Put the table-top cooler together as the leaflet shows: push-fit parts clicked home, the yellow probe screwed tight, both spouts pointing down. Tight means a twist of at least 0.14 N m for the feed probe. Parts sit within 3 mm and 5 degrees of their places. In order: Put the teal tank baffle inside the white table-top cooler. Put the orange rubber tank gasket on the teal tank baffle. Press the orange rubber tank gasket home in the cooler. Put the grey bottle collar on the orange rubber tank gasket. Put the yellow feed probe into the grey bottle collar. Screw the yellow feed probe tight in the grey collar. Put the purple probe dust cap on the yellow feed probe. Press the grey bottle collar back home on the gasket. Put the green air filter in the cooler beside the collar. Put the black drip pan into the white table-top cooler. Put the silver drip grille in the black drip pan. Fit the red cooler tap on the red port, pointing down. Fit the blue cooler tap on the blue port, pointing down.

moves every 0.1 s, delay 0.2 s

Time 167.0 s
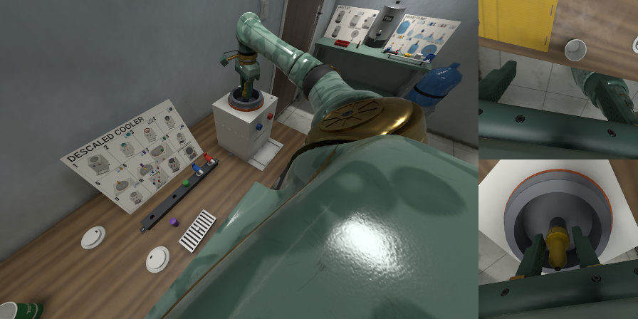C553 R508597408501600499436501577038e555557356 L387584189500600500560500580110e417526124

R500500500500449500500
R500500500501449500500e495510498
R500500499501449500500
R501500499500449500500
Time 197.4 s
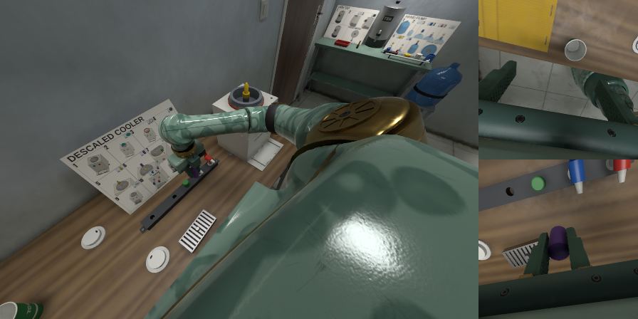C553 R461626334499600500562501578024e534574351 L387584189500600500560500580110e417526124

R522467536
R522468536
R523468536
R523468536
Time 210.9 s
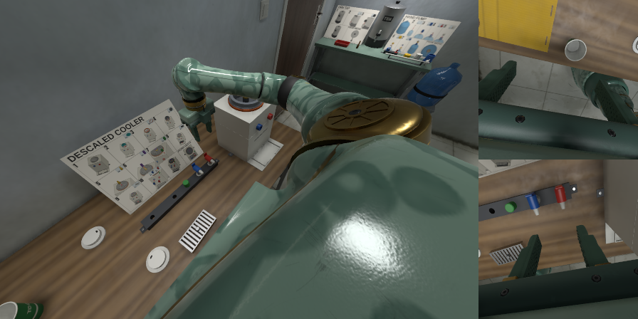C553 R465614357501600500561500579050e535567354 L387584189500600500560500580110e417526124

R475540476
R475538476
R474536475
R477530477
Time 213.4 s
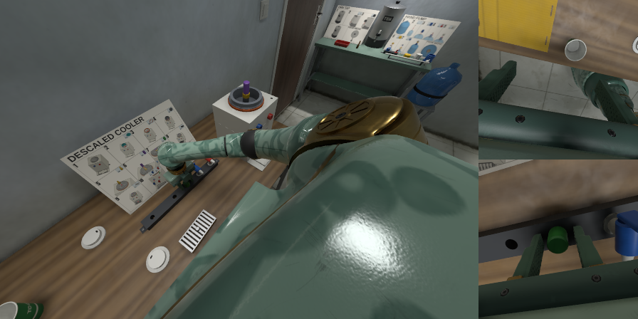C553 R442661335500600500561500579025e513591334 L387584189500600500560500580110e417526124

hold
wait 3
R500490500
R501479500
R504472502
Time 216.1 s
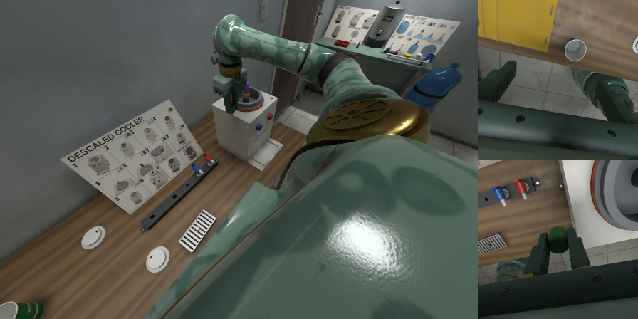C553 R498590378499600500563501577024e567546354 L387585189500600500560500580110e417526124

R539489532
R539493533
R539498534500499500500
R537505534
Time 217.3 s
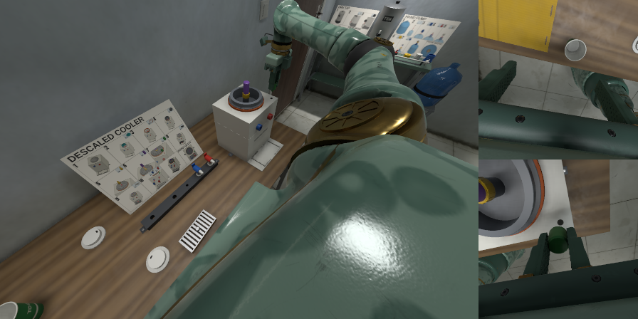C553 R537592413500600499561501580024e574541351 L387584189500600500560500580110e417526124

hold
R499501500
R500507499
R500513499
R500514499
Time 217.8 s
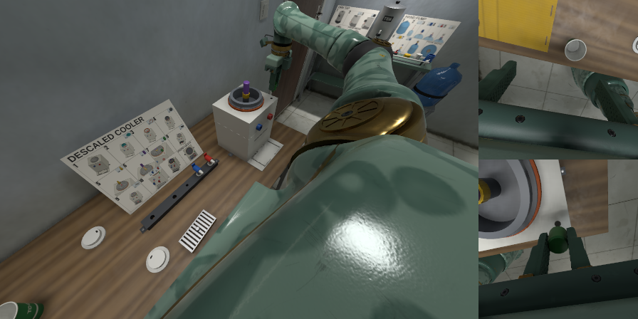C553 R536593413500600500561500580024e574542351 L387584189500600500560500580110e417526124

R500513499
R501511499
R501509499
R500504500
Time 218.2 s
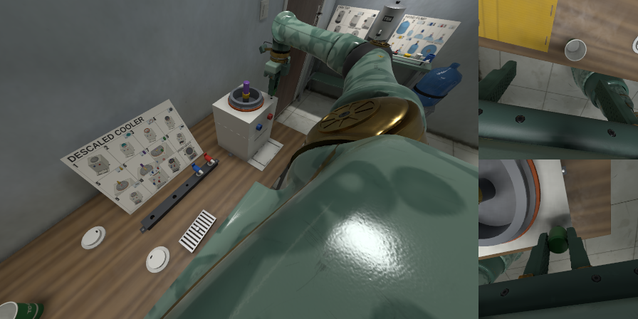C553 R537599413500600500561500580024e574542351 L387584189500600500560500580110e417526124

R500501500
hold
hold
R500504500
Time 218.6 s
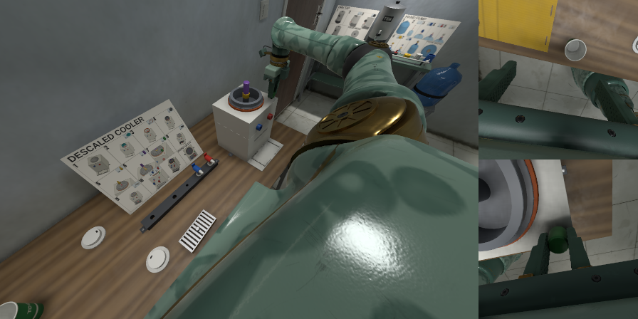C553 R537601413500600500561500580024e574543351 L387584189500600500560500580110e417526124

R500508500
R500509500
R500508501
hold
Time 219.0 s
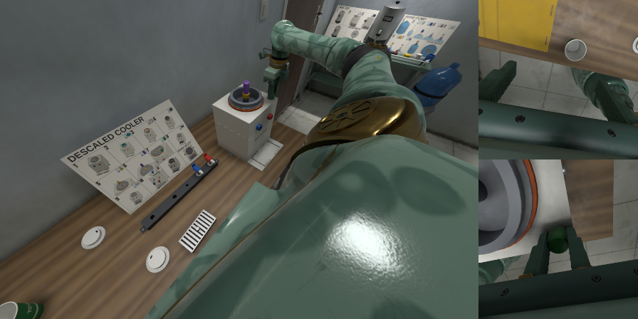C553 R537603413500600500561500580024e574543351 L387585189500600500560500580110e417526124

R500507501
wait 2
R500503501
R500499501
R500498501500500500500
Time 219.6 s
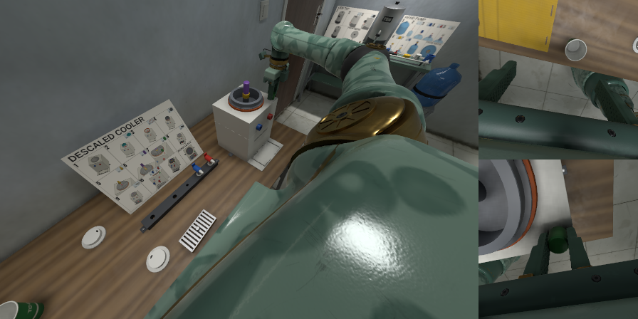C553 R537603413500600500561500579024e574543351 L387585190500600500560500580110e417526124

hold
hold
R500499501
R500499500500500500518
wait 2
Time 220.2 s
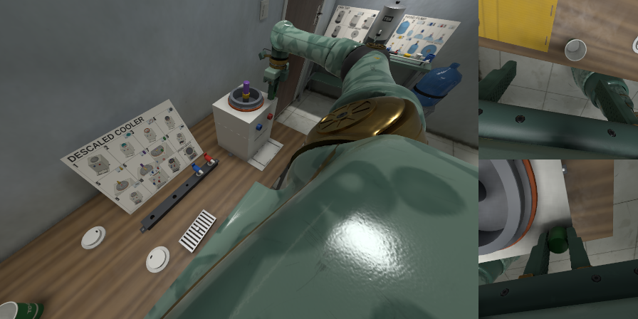C553 R537603413500600499561500580024e574543351 L387584189500600500560500580110e417526124

hold
hold
hold
R500489500
R499478499
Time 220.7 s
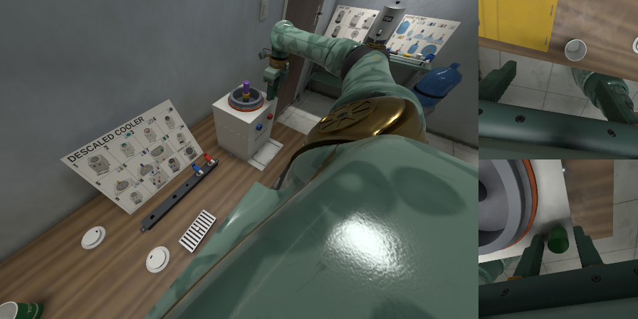C553 R537603413500600499561500580042e574543351 L387584189500600500560500580110e417526124

R494472492501499500500
R486472485501497501500
R476475476500496502500
R468480469500495502497
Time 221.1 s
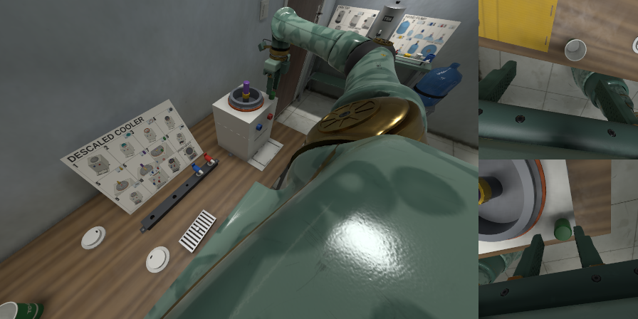C553 R534592410500600501559500581042e576540350 L387584189500600500560500580110e417526124

R465485465500494503500
R463488464500493503500
R462493464500494503500
R460498464500494503497
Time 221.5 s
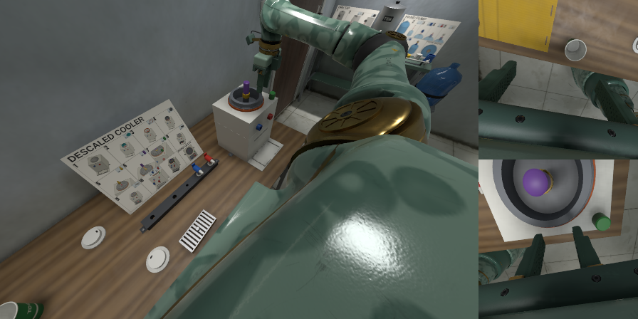C553 R519585396496600502552500585039e577538349 L387585189500600500560500580110e417526124

R460505465500493503500
R461511466500493503500
R462519469500494503500
R463526473500494504500
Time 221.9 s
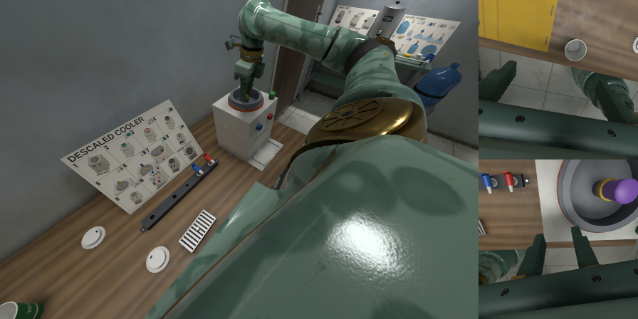C553 R502586381492600502544501590036e573542352 L387585189500600500560500580110e417526124

R466532477500493504500
R469536480501493503500
R471539484501493503500
R472542487501493504500
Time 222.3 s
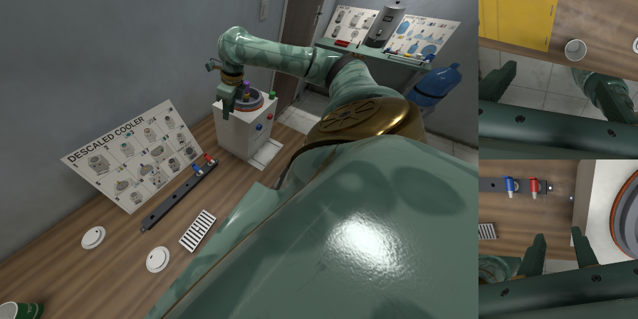C553 R487600370488599502535502594036e565552354 L387584189500600500560500580110e417526124

R474543489501493504500
R476541491501494503500
R479537492501495503500
R482531494501495503500
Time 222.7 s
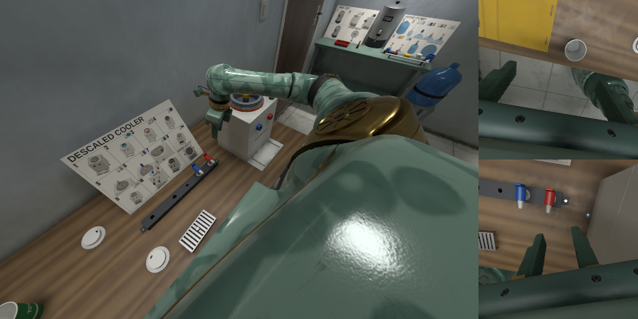C553 R476618365483599502525503597036e557564353 L387584189500600500560500580110e417526124

R487523495501496502500
R491516496501498502500
R496508499501499501500
hold
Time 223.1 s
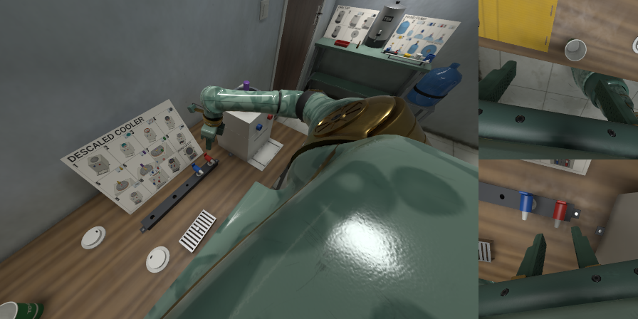C553 R470628363480598502520502598036e553571351 L387584189500600500560500580110e417526124

R500500500
hold
B500501501
B501506508
R500499500 B503514522
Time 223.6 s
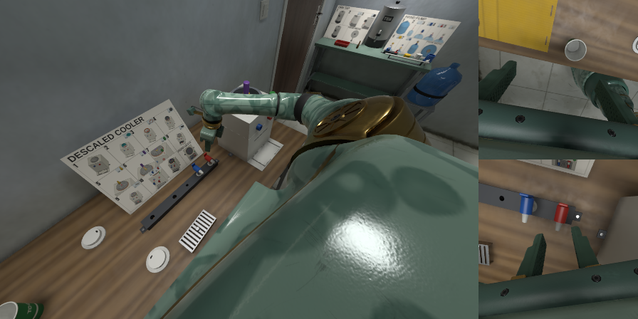C553 R469629363479598502519502598036e552571351 L387584189500600500560500580110e417526124

B505524537
B506534550
B507541560
B507545568
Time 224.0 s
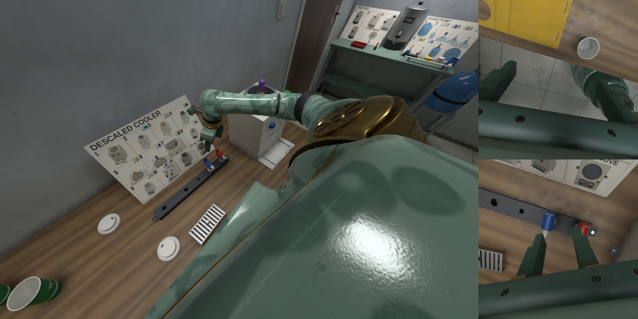C553 R469629363479598502519502598036e552571350 L387584189500600499560501580110e417526123

B507547570
B507547569
B507543564
B507538557
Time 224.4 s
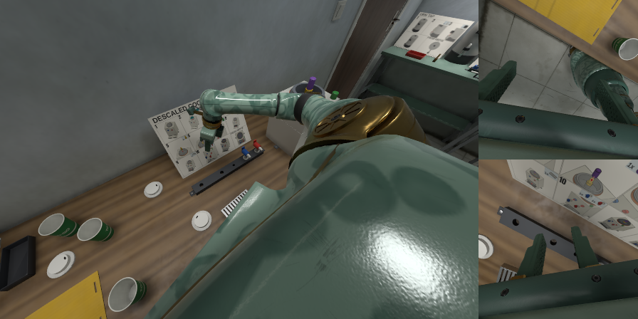C553 R469629363480598502519502598036e552571351 L387585189500600500560500580110e418526124

B506530545
B504520530
B502510515
B503506509
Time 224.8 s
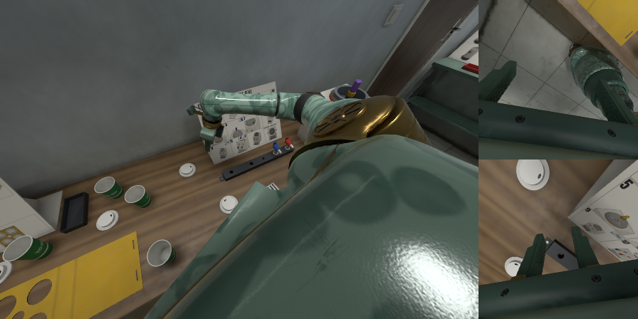C553 R469629363480598502519502598036e553571351 L387585190500600500560500580110e418526125

B507509517
B513517530
B518524543
B523530554
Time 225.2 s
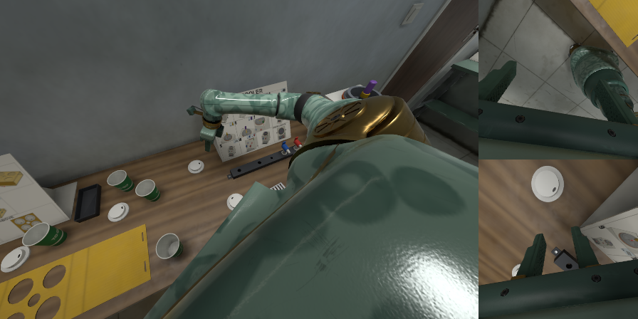C553 R469629363479598502519502598036e551571350 L386584189499600500560501580110e416526123

B525534561
B526536565
B527537567
B527536564
